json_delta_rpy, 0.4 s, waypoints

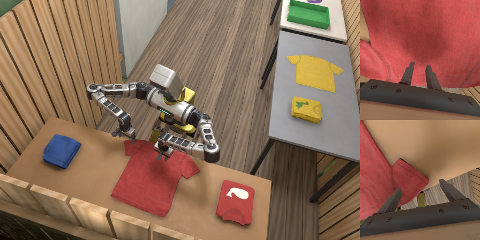R 308 -158 843, 0 0 -100, 3 -100 0, 97. L 294 112 842, -1 0 -100, 3 -100 0, 30. Base. Camera 1055 568 2322, -57 -28 -78, -52 85 7

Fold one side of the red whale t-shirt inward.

{"right": {"position": {"x": 8.7, "y": 1.1, "z": 3.5}, "rotation": {"roll": 0.0, "pitch": 0.0, "yaw": 1.9}, "grip": 0.76}, "left": {"position": {"x": 38.1, "y": 5.4, "z": 21.2}, "rotation": {"roll": 0.1, "pitch": 0.3, "yaw": -0.1}, "grip": 0.32}, "base": {"forward": 0.1, "left": 0.0, "turn_left": 0.0}}
